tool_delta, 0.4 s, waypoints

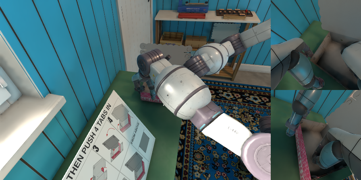R 128 630 642, -2 100 1, -63 -1 78, 0, tips 20 51 153, 26 63 155, 9 55 79. L 10 587 607, 19 98 -11, 68 -21 -70, 49, tips 21 -12 154, 21 -107 154, 8 -54 93. Base. Camera 1391, -5 68 74, 100 8 0

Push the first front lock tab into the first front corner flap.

R498501520500498500500t505527488i504475488m500500500 L508499502499501499485t501500500i503513500m500500499
